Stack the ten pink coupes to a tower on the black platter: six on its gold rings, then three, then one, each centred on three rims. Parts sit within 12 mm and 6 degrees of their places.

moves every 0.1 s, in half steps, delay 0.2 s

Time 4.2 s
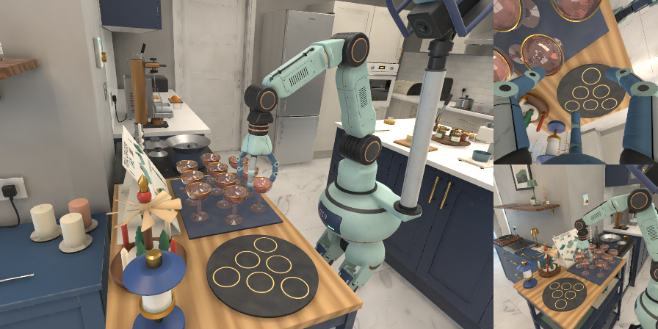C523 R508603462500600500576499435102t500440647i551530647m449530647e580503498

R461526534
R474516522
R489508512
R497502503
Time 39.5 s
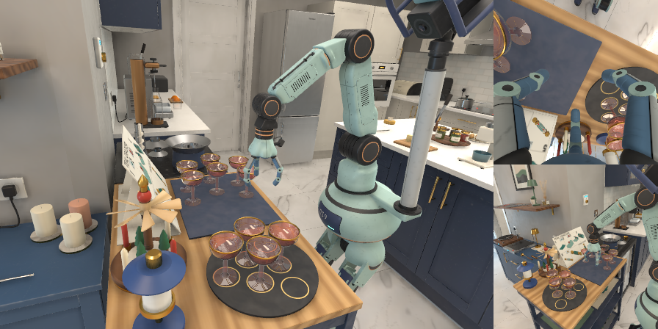C523 R518608482500600500514500401090t500447647i545526647m454526647e588498506

R475508603502532500500
R477510595502524500500
R480512582502514500500
R484512564
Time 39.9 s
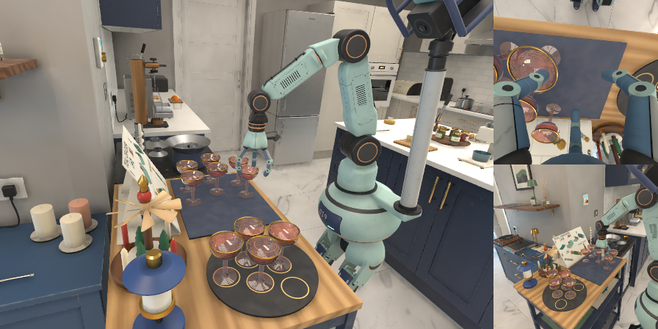C523 R512609504500600500489500401090t500447647i545526647m454526647e585499510

R489510545
R494506523
hold
hold
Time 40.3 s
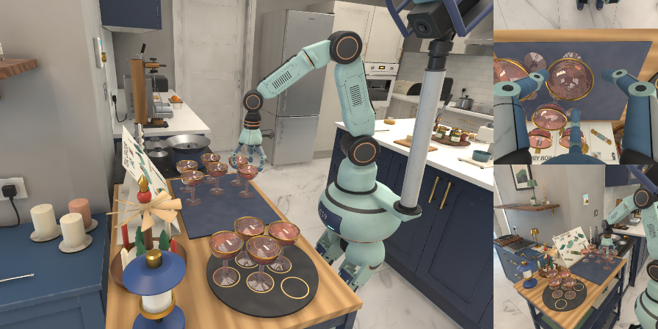C523 R509612517500600500485500401090t500447647i545526647m454526647e582500513

hold
hold
R500516502t500494500i506503500m495504500
R500530502
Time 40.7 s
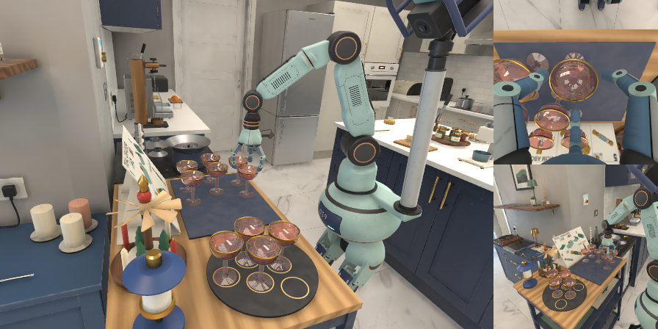C523 R509612517500600500485500401090t500447647i545526647m454526647e582500512

R500530502m495503500
R498522500
R500512500
R500504500
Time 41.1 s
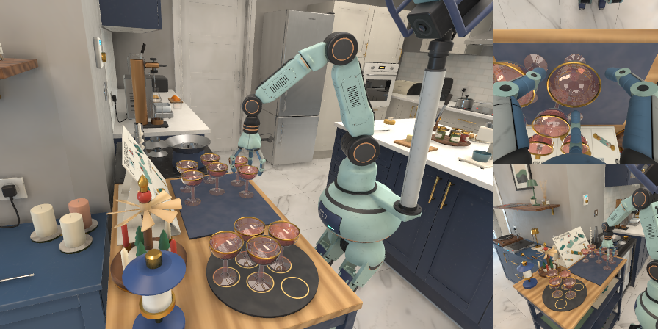C523 R509617517500600500485500401102t500441647i551529647m449529647e579501513

hold
hold
Rt500515500i490494500m510494500
hold
Rt500512500i490494500m510494500
